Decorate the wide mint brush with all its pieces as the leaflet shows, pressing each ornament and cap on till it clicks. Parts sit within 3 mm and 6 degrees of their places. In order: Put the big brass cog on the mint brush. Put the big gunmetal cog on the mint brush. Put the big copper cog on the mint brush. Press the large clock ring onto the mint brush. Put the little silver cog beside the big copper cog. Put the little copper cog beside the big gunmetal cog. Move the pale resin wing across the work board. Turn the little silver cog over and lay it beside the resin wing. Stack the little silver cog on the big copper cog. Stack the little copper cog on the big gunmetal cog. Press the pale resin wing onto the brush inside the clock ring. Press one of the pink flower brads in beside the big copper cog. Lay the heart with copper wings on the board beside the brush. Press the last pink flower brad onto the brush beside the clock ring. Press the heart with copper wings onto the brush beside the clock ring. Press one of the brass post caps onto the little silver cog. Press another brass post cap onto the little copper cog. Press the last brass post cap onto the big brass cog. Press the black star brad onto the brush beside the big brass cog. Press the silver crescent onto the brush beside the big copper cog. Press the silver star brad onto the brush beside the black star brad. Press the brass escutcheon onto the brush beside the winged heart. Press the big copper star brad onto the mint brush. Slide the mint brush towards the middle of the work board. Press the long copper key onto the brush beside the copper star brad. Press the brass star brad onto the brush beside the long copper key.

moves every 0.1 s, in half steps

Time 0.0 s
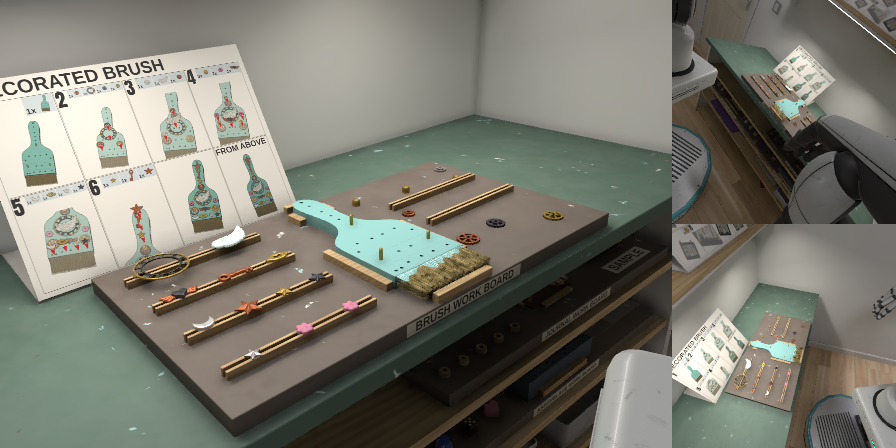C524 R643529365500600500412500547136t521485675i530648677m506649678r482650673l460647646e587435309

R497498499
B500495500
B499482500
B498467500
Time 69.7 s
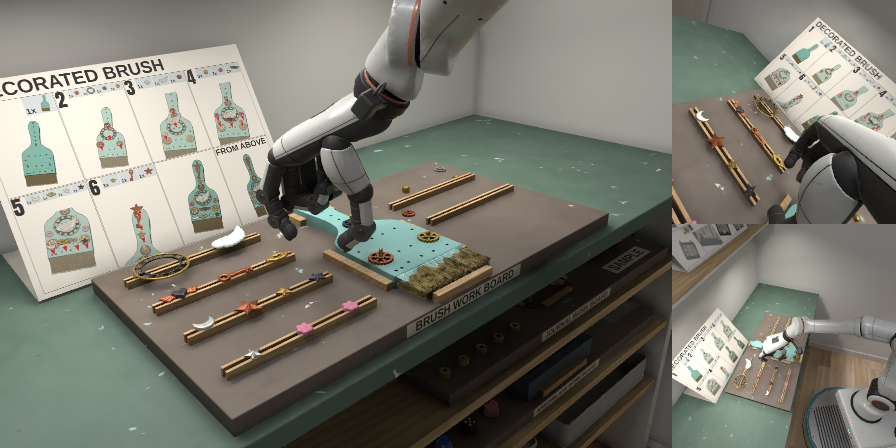C524 R485586426499600501413498549037t519526666i521608668m509562605r486557594l470555585e554478326

R397494502501496502500
R396496500501496502500t502499500
R395498502501494502500t503499500
R396500503501494502500
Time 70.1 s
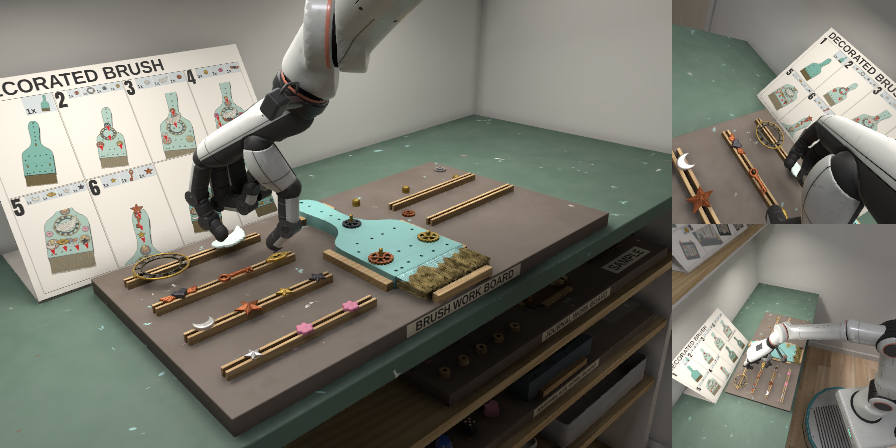C524 R462585426500600500411500545038t521526666i521608668m509562605r486557594l470555585e546482333

R396502503501494502500
R400504503501494502500
R412504502501494502500
R430504500501496502500
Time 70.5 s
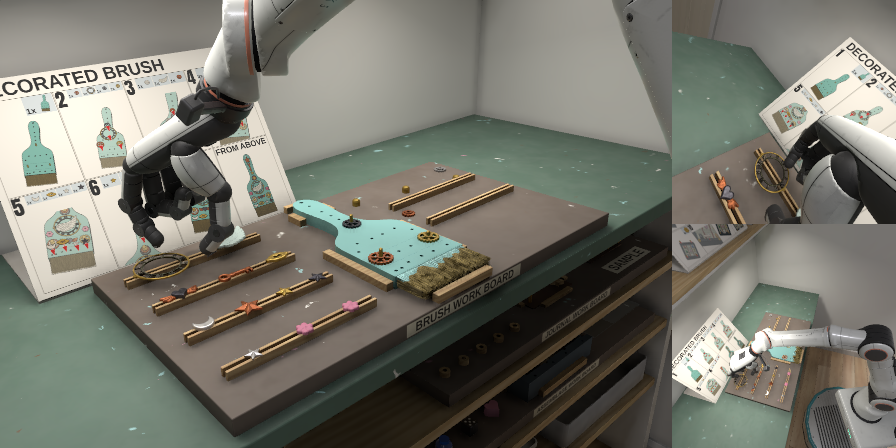C524 R442587427501600500409501541038t521526666i521608668m509562605r486557594l470555585e535487341

R451506499
R471506500502498503500
R486502500
R497500499
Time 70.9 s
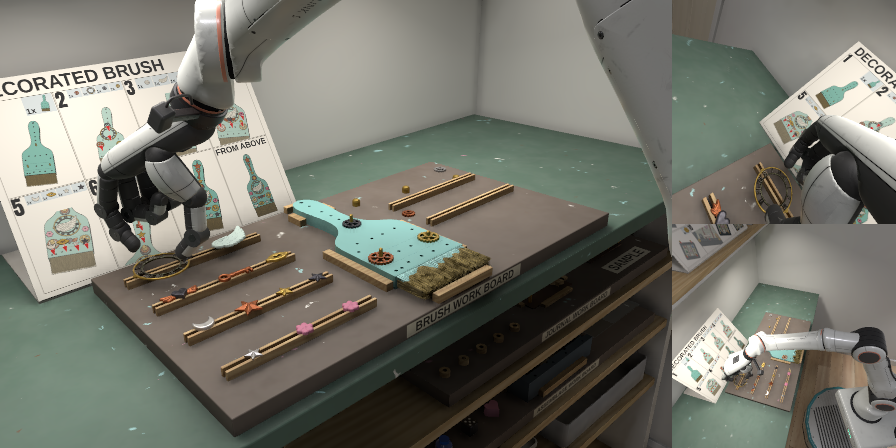C524 R436588427500600500408500540038t521526666i521608668m509562605r486557594l470555585e531490343

hold
hold
hold
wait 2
R503498501
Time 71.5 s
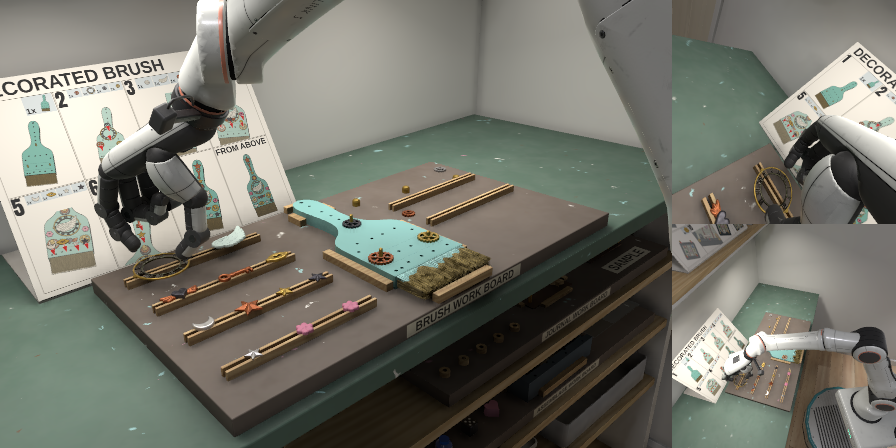C524 R436588427500600501408500540038t521526666i521608668m509562605r486557594l470555585e531490343

hold
hold
hold
R502506499
R501514497
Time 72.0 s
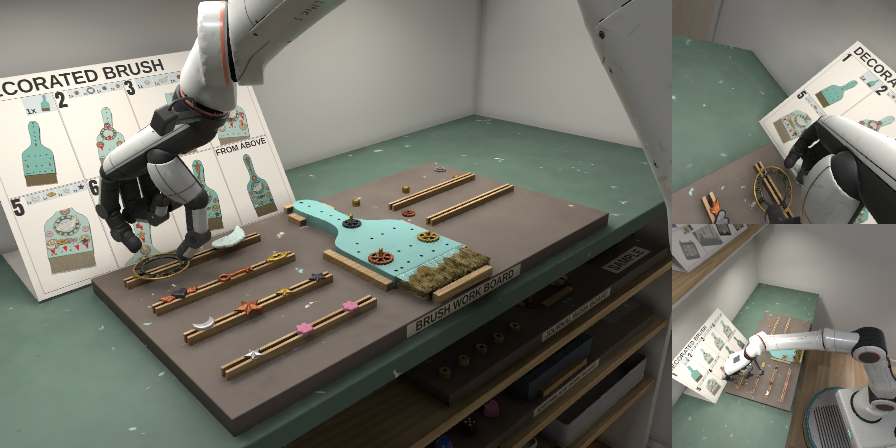C524 R436589427500600501408500540038t521526666i521608668m509562605r486557594l470555585e531490343

R501516497
R501514497
R500510500
R500506500t500502496i500497495
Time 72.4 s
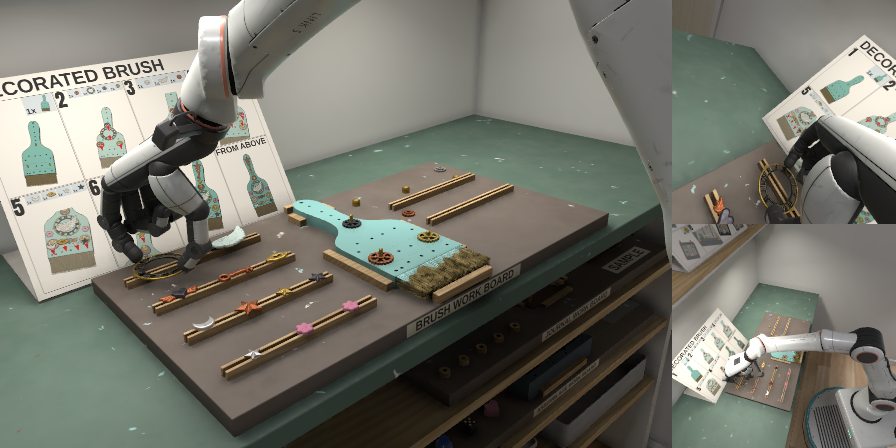C524 R436592427500600501408500540038t521526666i521608668m509562605r486557594l470555585e530491344

R502504499t501505491i501495491
R502506499i500500501
R502504499t500503498i500498501
Rt500503503i501492500m500500498r500500498l500500498
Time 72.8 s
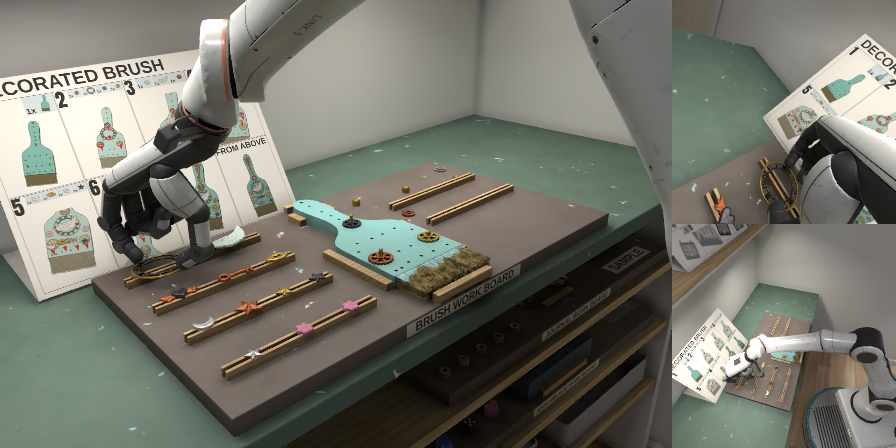C524 R436593427500600501408499540035t522528660i521607665m509562605r486557594l470555585e530491344

Rt500507503i501489497m500499495r500500496l500500496
Rt500509500i501489497r500500496l501500496
Rt500510498i501490497m500500495r500500496l501501496
Rm500500495r500500496l501501496
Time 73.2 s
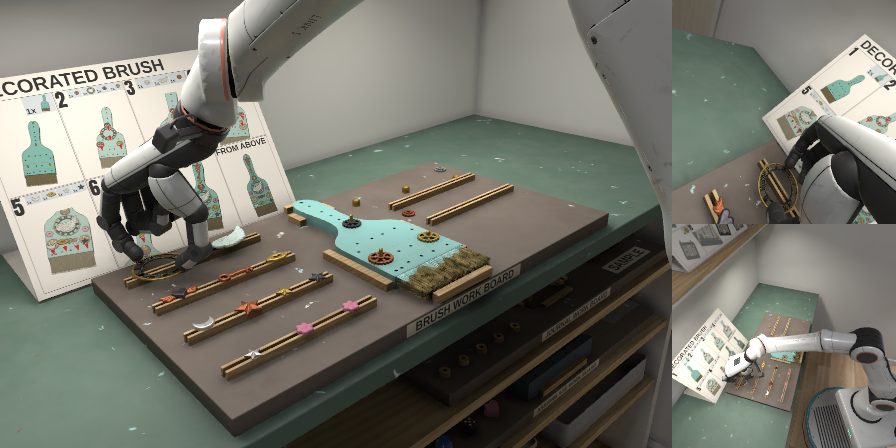C524 R436593427500600501408499540034t522528663i522605664m509561599r486557589l470556580e530491344

R503502498r500500496
R503490498m500500496r500501496l500501497
R506478498m500500496r499501496l500501497
R524472503
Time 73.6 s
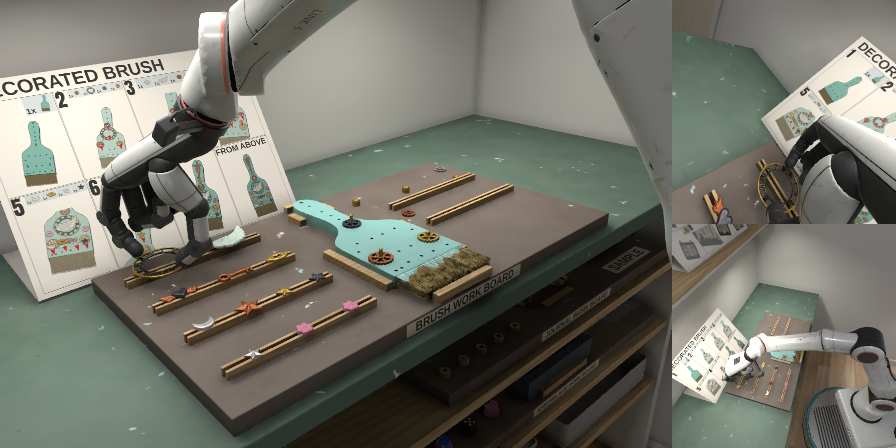C524 R437590427500600501408499540034t522528663i522606664m509561593r486558584l470558575e531490344

R549476508m500501496r499501496l500501497
R577482513
R594488518
R601490521m500502498r500502499l500501499
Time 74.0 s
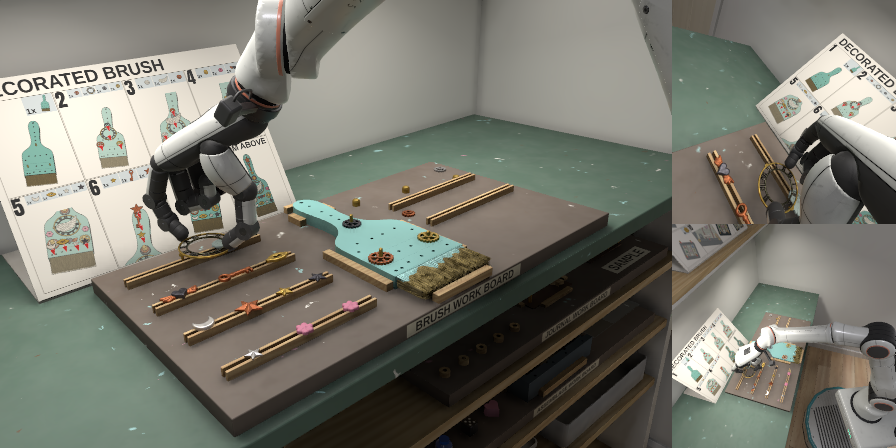C524 R454587431499600501409499540035t522528663i522605664m509562590r486558581l469558573e538486341

R603494520
R604494518
R603496520r500502499
R603496520
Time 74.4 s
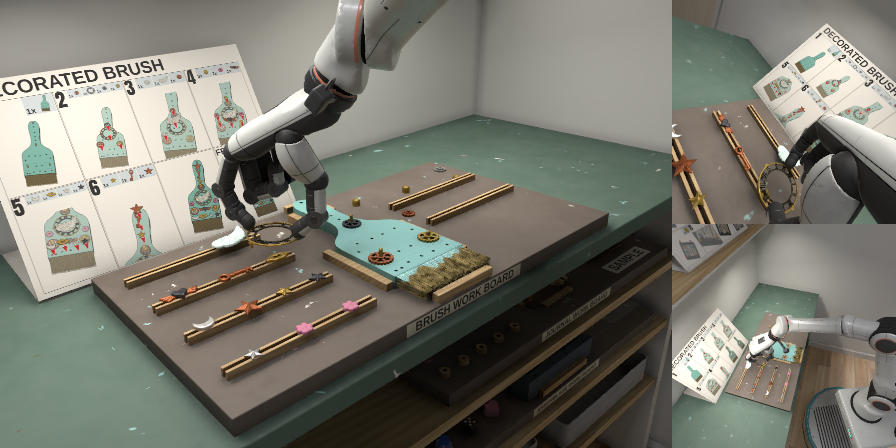C524 R476586435499600501409498540035t522528663i522605664m509564589r486561580l469559572e547483338

R604498518
R602500518
R601502521
R590504519
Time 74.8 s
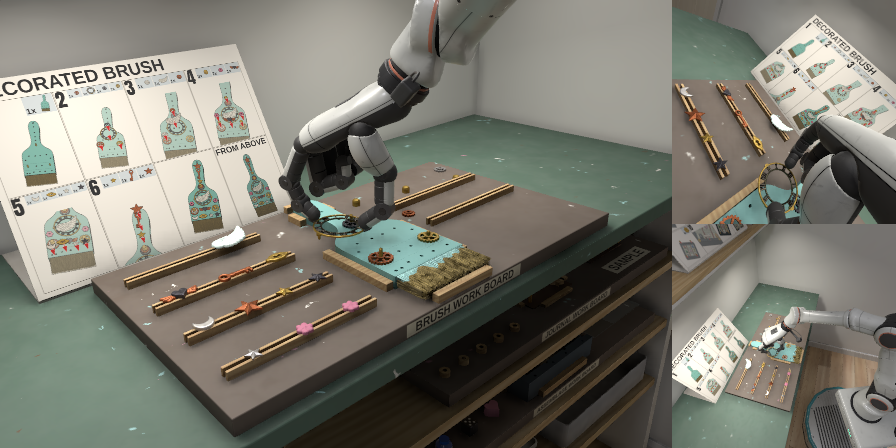C524 R498586440499600501409498540035t522528663i522605664m509564589r486561579l469559572e553482338

R574504513
R551506507
R532506505
R516506502
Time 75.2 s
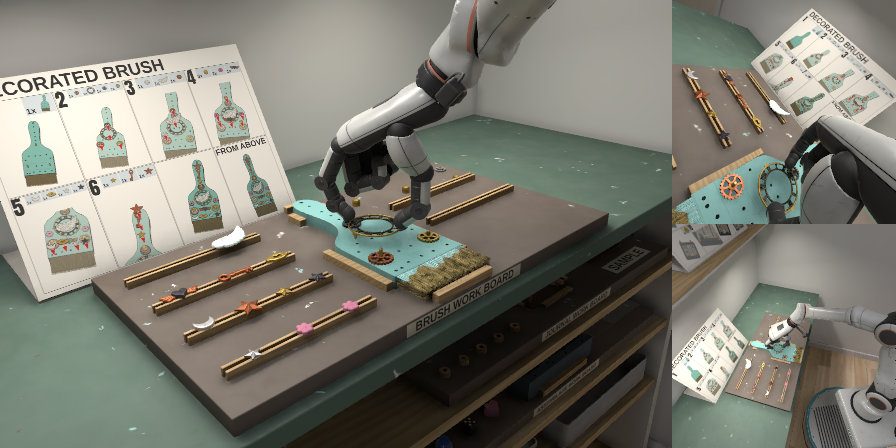C524 R507588441499600501409499540035t522528663i522605664m509564589r486561579l469559572e556482339

hold
hold
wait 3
R499498498
hold
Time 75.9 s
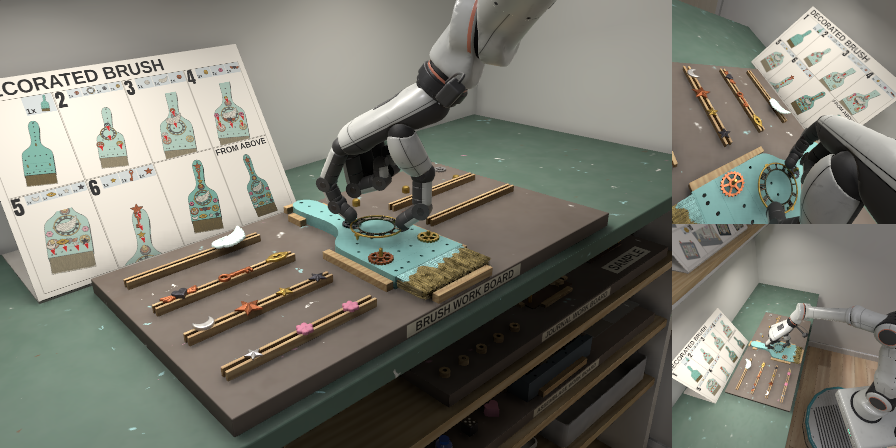C524 R507588441500600501408500540035t522528663i522605664m509564589r486561579l469559572e556482339

hold
hold
R500500500502500499500
R500500500503500498500
R500502500
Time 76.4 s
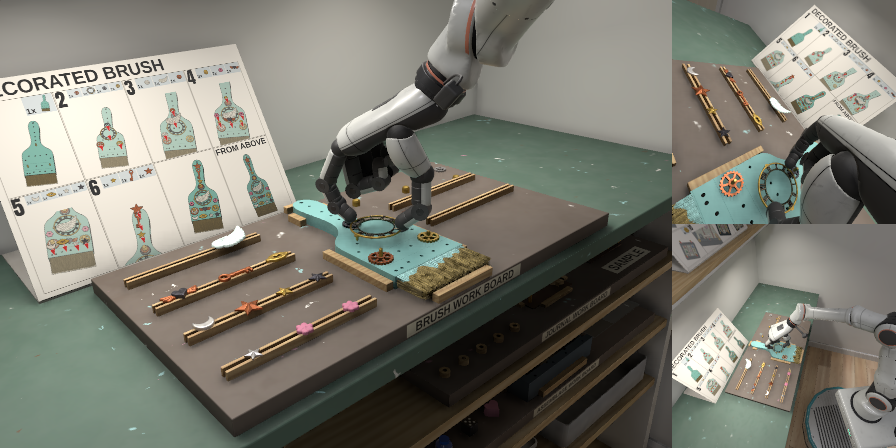C524 R507588442501600502408500540035t522528663i522605664m509564589r486561579l469559572e556482339

R499504498
R499508498
R501508497
R502506499
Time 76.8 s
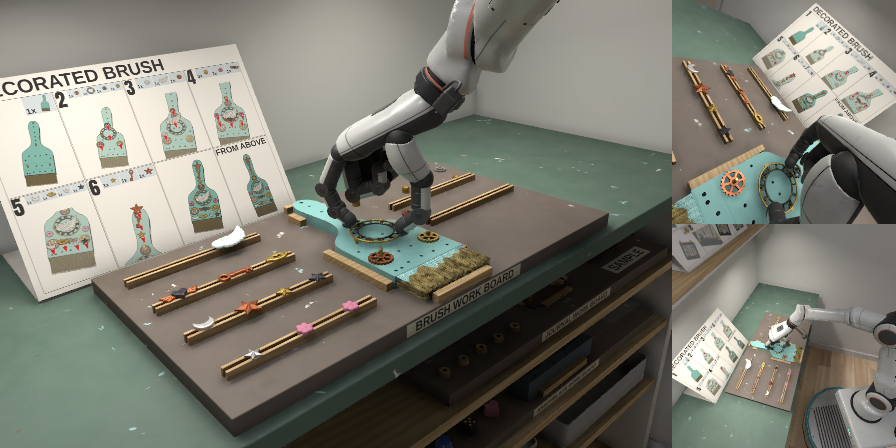C524 R507590442501600502408500540035t522528663i522605664m509564589r486561579l469559572e556483339

R502506499
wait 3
R499504498
R499510498
R501514497
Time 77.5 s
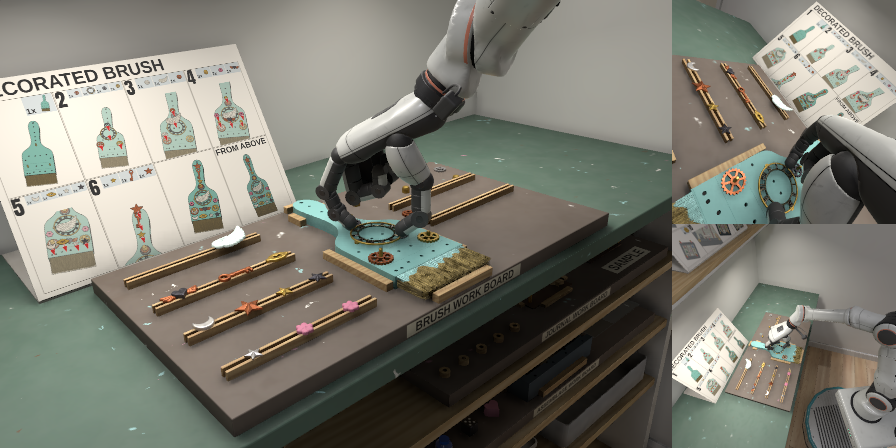C524 R507591442501600502409500540036t522528663i522605663m509564589r486561579l469559572e556483340

R501518497
R501522497
R501524497
hold
R501522497
hold
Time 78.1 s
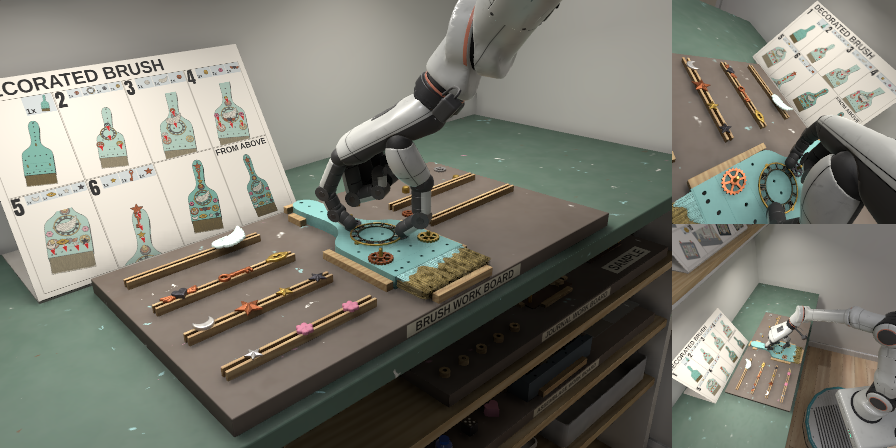C524 R507591442501600503409500540036t522527662i522605663m509564589r486561579l469559572e556483340

hold
R501508497t500509499i501491498m500499501r499499501l500500501
R501492497t500505501i501495501m500498507r499500504l500500504
R501482497t500501502i500500503m500501510r500497507l501498506
R503470501500504500500t500501498i500500499m500499515r501496513l502496511
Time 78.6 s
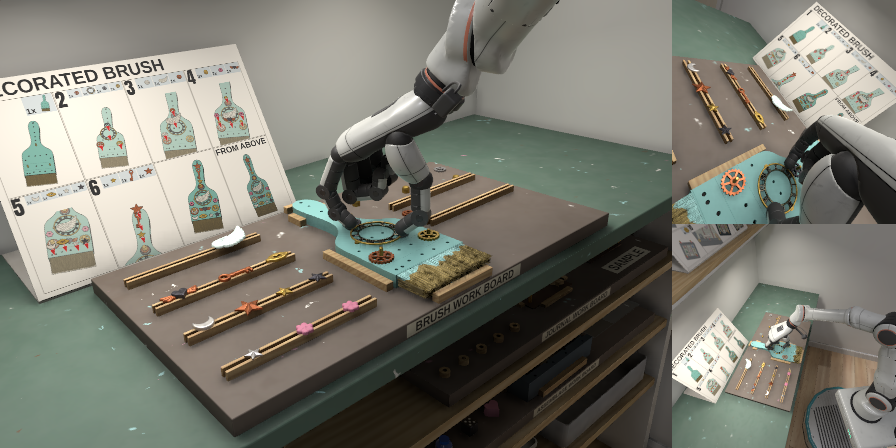C524 R507589442501600502409500541035t522528664i522605665m509563597r486559585l469558577e556483339

R507460514501516502500t502508491i500501500
R515456533501530502500t502511491
R530464562501536502500t502511493
R538474588503538501500t496500502i500497499m500500499
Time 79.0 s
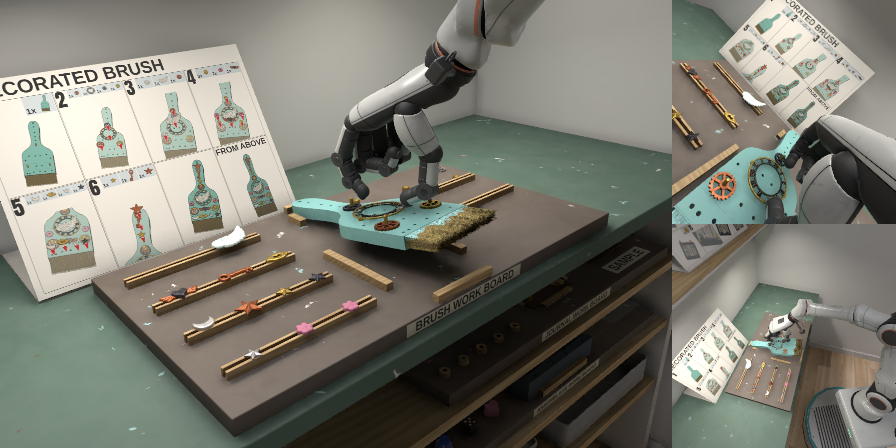C524 R512581451500600502420498559027t525536656i522606665m509562606r486557594l470555585e557482338

R541488603501538502500t496503502i501493498m500500496r499501497l500501497
R549500600500538500500t498501503i501490497m500499495r500500496l501500496
R550504599503538501500t500497498i500500497m500500501r500500501l500500501
R548508598504538499500t501502494i501498493
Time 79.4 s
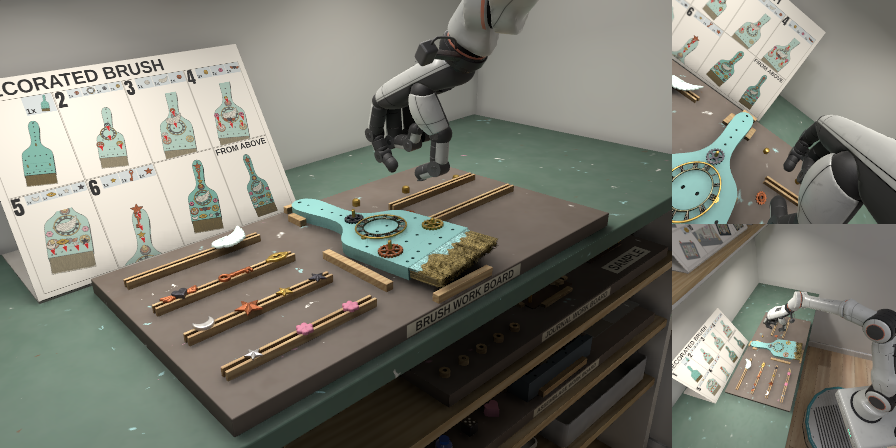C524 R522581473499600501439499580026t523534659i523599661m509561603r486557592l470555583e557487349

R546512597504538499500t502506495i501495494
R546512597504538499500t502509497i502492497
R549514597504540499500
R548518596504540499500t500502500i500495500
